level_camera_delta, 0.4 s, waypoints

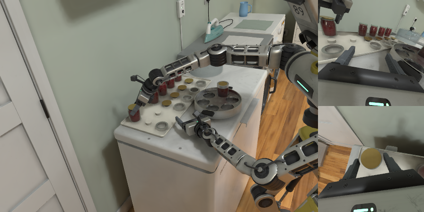R -193 694 1085, -61 79 8, 13 1 99, 70. L 57 722 1023, -40 9 91, 92 0 40, 90. Base. Camera 1619, -6 54 84, 99 10 0

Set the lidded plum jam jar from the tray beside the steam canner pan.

R502509501500500500478 L500500500500500500500 B500500500
